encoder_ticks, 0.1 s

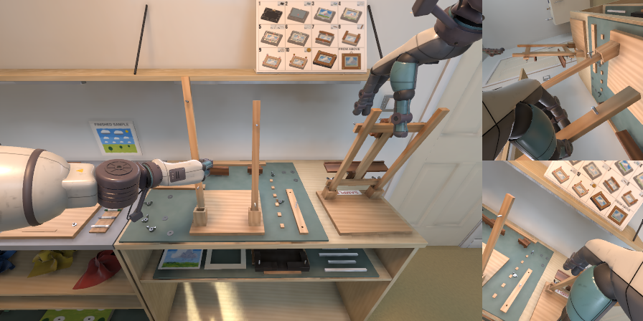R joints 109 61 -45 117 -105 104 -133, 639 -306 1310, 0 0 -100, 100 0 0, 119, tips 21 -14 152, 30 130 154, 6 130 155. L joints 132 61 -120 124 -10 -23 28, 761 151 1107, 95 1 -31, -3 100 -6, 18, tips 21 -39 153, 33 -77 154, 9 -77 154. Torso joints 460. Base. Head 0 30. Camera 217 0 1443, 87 0 -50, 0 -100 0
3290,2738,1538,3379,852,3228,529,119,21,-14,152,30,130,154,6,130,155,3551,2747,683,3459,1936,1786,2368,18,21,-39,153,33,-77,154,9,-77,154,460,0,0,2048,2049,2390

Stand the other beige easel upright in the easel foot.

3290,2738,1537,3379,851,3228,529,119,21,-14,152,30,130,154,6,130,155,3523,2742,693,3448,1874,1786,2346,3,22,-72,140,31,-64,149,8,-59,146,460,0,0,2048,2048,2390
